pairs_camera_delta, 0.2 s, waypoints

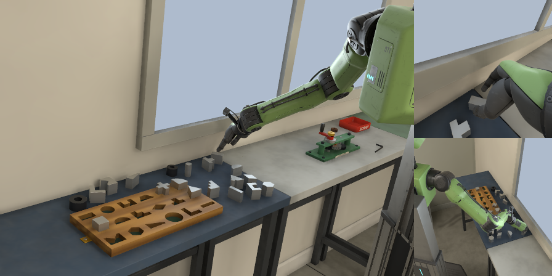R 51 28 1880, -56 71 44, 24 -36 90, 22, tips 15 21 124, 15 73 126, 7 43 74, -10 41 66. Camera 786, 12 -92 -37

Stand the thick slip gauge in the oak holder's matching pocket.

position x=+9 y=-2 z=+7 rotation rx=-0.1 ry=+1.2 rz=+0.4 grip=+1 thumb thumb_x=+0 thumb_y=+0 thumb_z=+0 index index_x=+1 index_y=+0 index_z=+0 middle middle_x=+0 middle_y=+0 middle_z=+0 ring ring_x=+0 ring_y=+0 ring_z=+0
